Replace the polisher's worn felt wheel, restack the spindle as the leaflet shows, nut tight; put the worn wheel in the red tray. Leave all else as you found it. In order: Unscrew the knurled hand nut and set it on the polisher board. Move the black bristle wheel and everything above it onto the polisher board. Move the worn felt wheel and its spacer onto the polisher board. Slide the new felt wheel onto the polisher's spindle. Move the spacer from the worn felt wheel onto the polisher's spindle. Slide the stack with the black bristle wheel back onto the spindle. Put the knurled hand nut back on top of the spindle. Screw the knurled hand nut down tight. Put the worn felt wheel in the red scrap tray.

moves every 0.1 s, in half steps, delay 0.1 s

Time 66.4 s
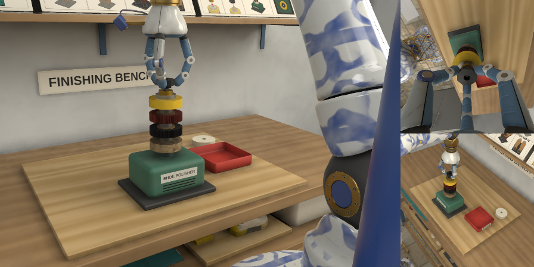C517 R482532447500600500516500599033t500475646i521512646m479512646e531468381

R502498499500392500500
R503500500500392500500
R503500500500392500500
R501498502497392500500
R501500502499392498500
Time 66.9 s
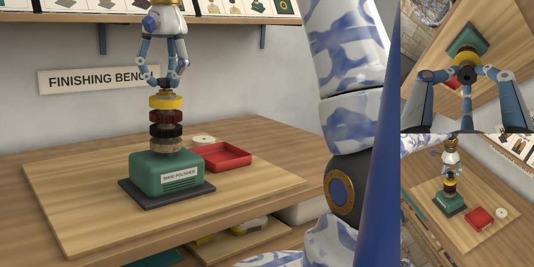C517 R482532447500600501420499560033t500475646i521512646m479512646e534468383

R501500502500392500500
R503500500500392500500
R503500500499392498500
R501500502499392498500
R501500502498394501500e516508516
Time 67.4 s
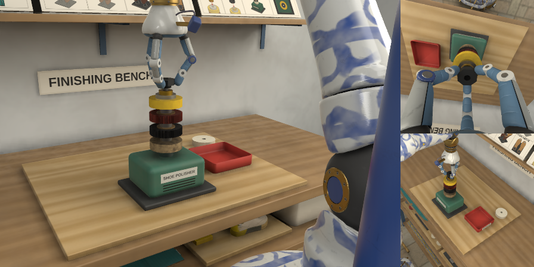C517 R482532447500600500406500466033t500475645i521512646m479512646e536469385

R501500502500392500500
R501500502500392500500
R501500502500392500500
R501500502500392500500
R501500502499400498500
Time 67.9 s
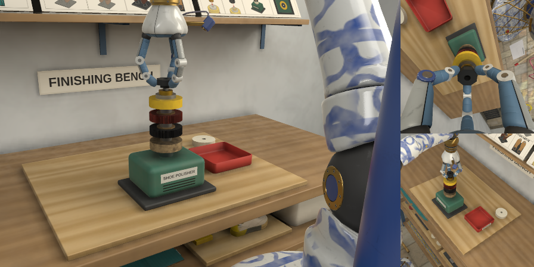C517 R482532447500600500476500403033t500475645i521512646m479512646e540471388

R501500502499436498500
R501500502500476500500
hold
hold
Rt500507497i491494496m511495496
R501500502500506500500t500499500i499500500m501500500
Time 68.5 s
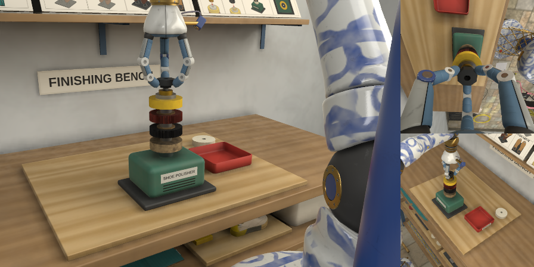C517 R482531447500600500514500401033t500475645i521513646m479512646e541472390

R501500502500516500500i501500500m499500500
R500498500500528500500t500498500i501500500m499500500
R500498500500548500500t500498500i502501500m499500500
R500498500502568499500t500497500i502502500m498500500
R500500500502586499500i503502499m497500499
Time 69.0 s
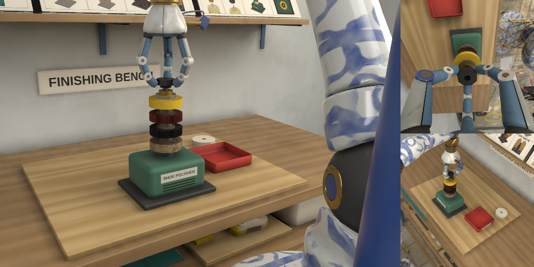C517 R482531447500600500494500400039t500473646i523513646m476515647e540471389

R499500498500598500500t500499500i502501500
R500500500500604500500t500499500i502501500m498501500
R500498500500606500500t500498501i502501501
R499498498500606500500m499501501
R500500500500606500500t500498501
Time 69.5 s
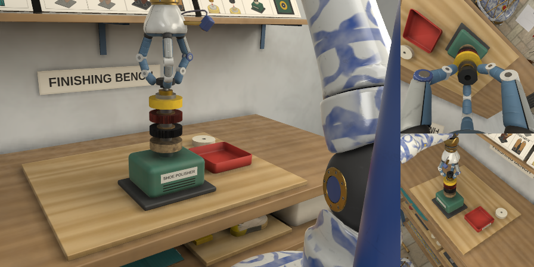C517 R482531447500600500419500441045t500470646i526515646m473515646e537470386

R500500500502604499500m499501500
R500500500502604499500
R500498500500604500500
R500498500501606502500
R500500500501606502500e497496495
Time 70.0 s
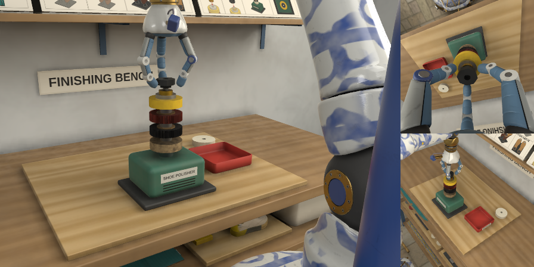C517 R482531447500600500406500533047t500468647i527516647m472516647e534469384

R500500500500606500500
R501500502500604500500
R500500500500604500500
R500500497500604500500
R502500499500606500500
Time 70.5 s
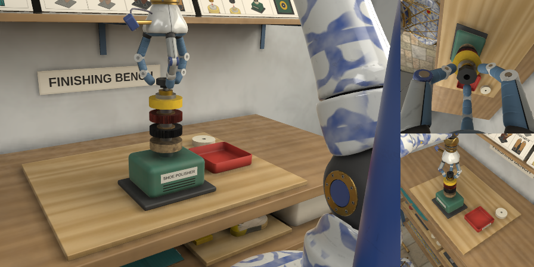C517 R482531447500600500473500596047t500468647i527516647m472516647e532468382

R500498500500606500500
R500498500502606499500
R500500500502604499500
R500500500500604500500
R500498500500604500500
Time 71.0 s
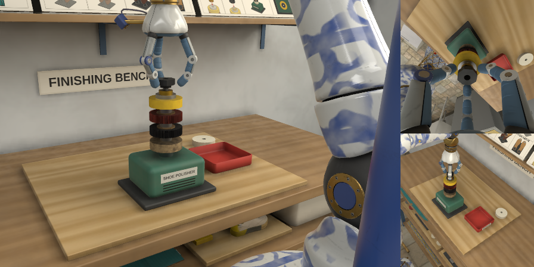C517 R482531447500600500564500577047t500468647i527516647m472516647e529468380

R500500500500606500500
R500500500502606499500
R500500500502604499500
R500498500500604500500
R500498500500598500500
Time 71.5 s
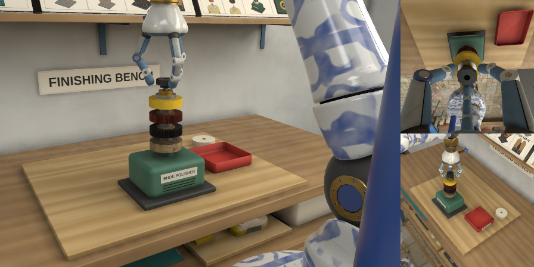C517 R482531447500600500600500492047t500468647i527516647m472516647e526468378

R502500499500562500500
R500500500500524500500
R500500500
R500500500
Rt500503500i498499500m502499500
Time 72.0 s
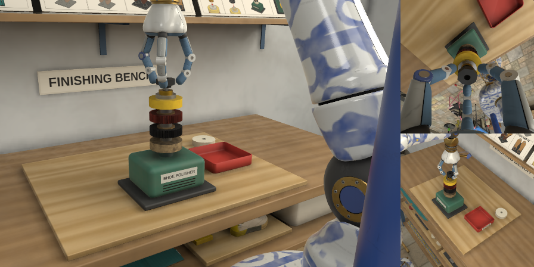C517 R482531447500600500585500447047t500468647i527516647m472516647e525468377

R500498500500498500500t500509500i493496500m507496500
R500500500500496500500t500512500i490494500m510494500
R500500500500494500500t500508500i490494500m510494500
R502500499500488500500t500503498i496498498m503498498
R502502499500468500500t500509495i488493493m511494494
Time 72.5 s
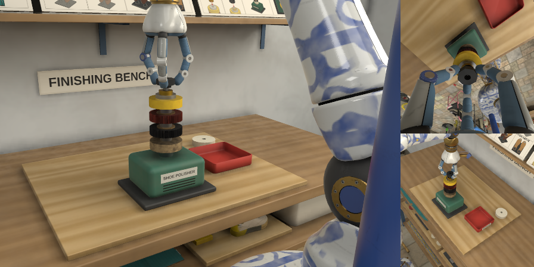C517 R482531447500600500586500449036t500475648i523513648m477513648e525468377

R500502500500446500500t500516492i482489489m519491490
R500500500500420500500t500512495i487491493m514494494
R500498500500402500500t500512495m515494493
R502498499500394500500t500513494i485489492m517492492
R502498499500392500500t500515494i483488491m519491491
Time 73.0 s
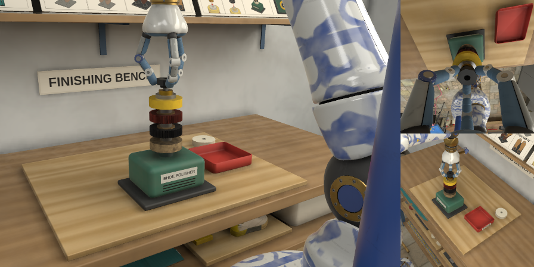C517 R482531447500600500600500503034t500475646i521513646m477512646e527468378

R500498500500392500500t500516493i482487490m519491490
R500498500498392501500m519491491e515500511
R500498500498392501500
R501500502500392500500
R501500502500392500500
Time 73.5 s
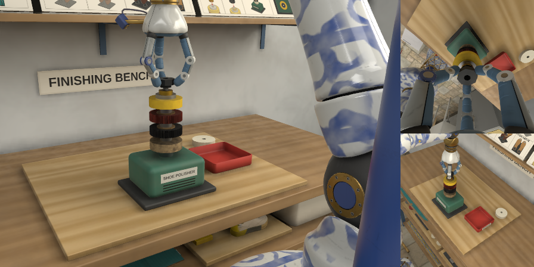C517 R482531447500600500561500579034t500476646i521513646m478512646e530468380

R501498502500392500500
R501500502500392500500
R500500500500392500500
R501500502498392501500
R501500502497394500500
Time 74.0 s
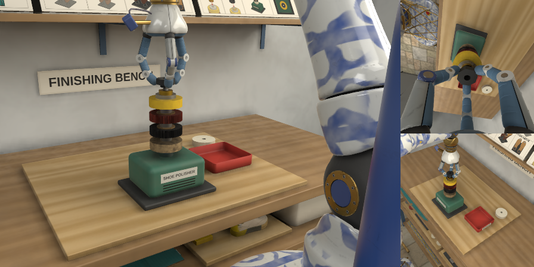C517 R482531447500600501458499591033t500475646i521513646m478512646e532468382

R501500502499394498500
R500500500500392500500
R500500500500392500500
R501500502500392500500i483487490m519492491e515506514
R501500502500392500500
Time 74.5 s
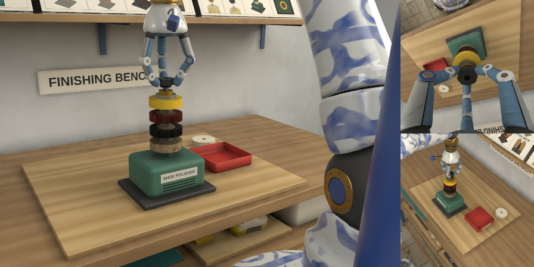C517 R482531447500600500403500525033t500476646i521513646m478512646e535469384

R501500502498392501500
R500500500499392498500
R500500500499392498500
R500500500500392500500
R500500500498392501500
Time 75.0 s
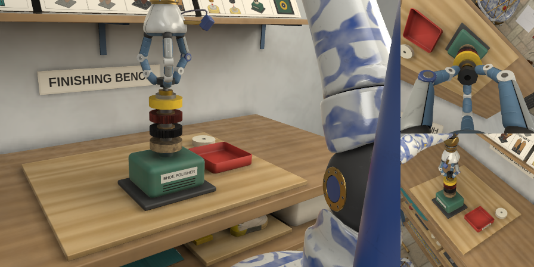C517 R482531447500600500433500426033t500476646i522512646m478513646e538470387

R500502500500392500500
R500502500500400500500
R500500500500436500500
hold
R500502500500496500500
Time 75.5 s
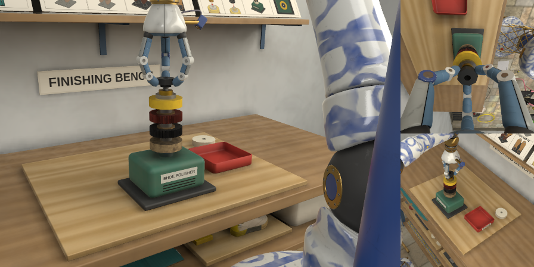C517 R482531447500600500512500401033t500476646i522512646m478513646e541471390

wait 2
Rt500512496i486490494m514492494
R500500500500504500500t500504498i495496498m505497498
R500500500500516500500t500499500i501500500m500501500
R500500500500528500500t500499500i501501500m499501500
R500500500500548500500t500499500i501501500m499501500
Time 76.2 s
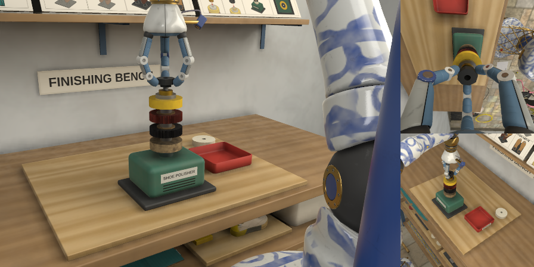C517 R482531447500600500509500400036t500474646i523513646m478513646e541471390

R502500499500568500500t500498500i501501500m498500500
R502498499500590500500t500495500i503502500m496501500
R500498500500604500500i503502500
R500500500500610500500m497502500
R500500500502612499500
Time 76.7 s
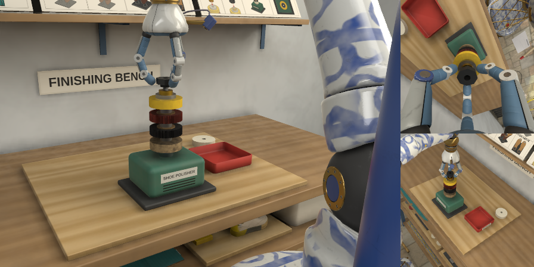C517 R482531447500600500445500416044t500469646i526515646m474515646e538470387

R500498500502612499500t500499500i501501500
R498498501500612500500
R500500500500612500500e495498496
R500500500500612500500
R500500500500612500500
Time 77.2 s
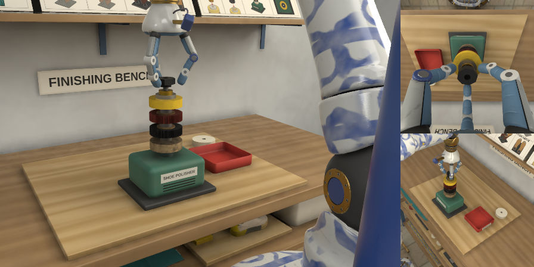C517 R482531447500600500400500503048t500468646i528516646m472516646e535469385

R500498500500610500500
R500498500500610500500
R500500500502612499500
R500500500502612499500
R502500499501612502500
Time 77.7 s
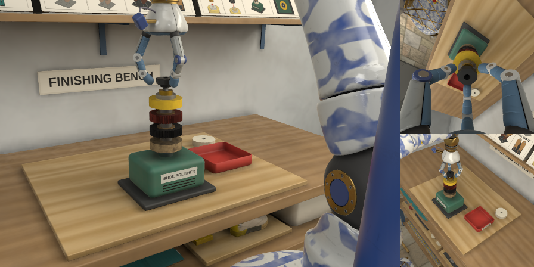C517 R482531447500600500451500587048t500468646i528516647m472516646e532469383

R502500499501612502500
R500500500500612500500
R500498500500612500500
R500500500500612500500
R500500500502612499500
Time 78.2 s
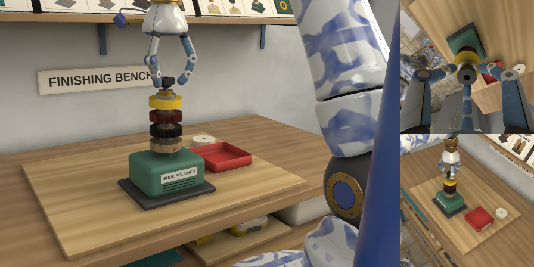C517 R482531447500600500549500587048t500468646i528516647m472516646e530468380

R500500500502604499500
R500498500500566500500
hold
R500500500500504500500
hold
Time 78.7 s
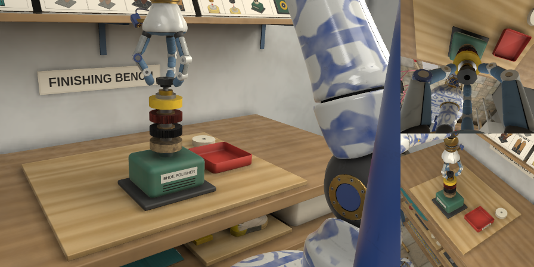C517 R482531447500600500594500535048t500468646i528516647m472516646e528468379

hold
R500500500500498500500t500502500i498499500m501499500
R500500500500496500500t500508500i493496500m506496500
R500500500500494500500t500512500i490494500m509494500
R500498500500492500500t500512500i490494500m510494500
